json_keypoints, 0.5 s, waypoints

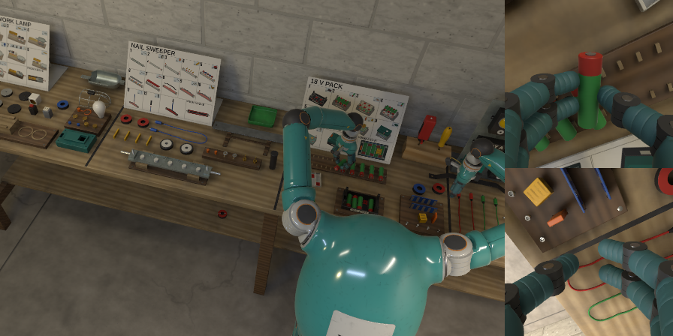R 424 -300 167, 0 0 -100, 91 -41 0, 15, tips 0 -17 145, 12 16 147, -12 16 147. L 543 114 62, 0 -1 -100, 49 87 -1, 13, tips 0 15 145, 12 -15 146, -12 -15 147. Base. Camera -785 262 1485, 64 11 -76, 23 -97 6
{"right": {"points": [423.8, -299.9, 286.7, 407.8, -292.9, 166.7, 439.9, -307.3, 166.7], "thumb": [0.0, -16.8, 145.4], "index": [11.5, 15.5, 146.7], "middle": [-11.5, 15.5, 146.7]}, "left": {"points": [542.8, 115.1, 182.1, 550.9, 128.7, 62.1, 534.7, 99.9, 62.2], "thumb": [0.0, 15.2, 145.3], "index": [11.5, -15.1, 146.4], "middle": [-11.5, -14.7, 147.0]}, "base": [0.0, 0.0, 0.000]}

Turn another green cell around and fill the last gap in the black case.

{"right": {"points": [423.9, -299.9, 286.2, 407.8, -292.9, 166.2, 439.9, -307.4, 166.3], "thumb": [0.0, -17.2, 145.4], "index": [11.5, 15.4, 146.8], "middle": [-11.5, 15.4, 146.8]}, "left": {"points": [486.3, 69.5, 189.4, 495.9, 70.1, 69.4, 476.0, 68.1, 69.5], "thumb": [0.0, 8.4, 142.5], "index": [11.5, -10.5, 144.6], "middle": [-11.5, -9.2, 144.6]}, "base": [0.0, 0.1, 0.000]}
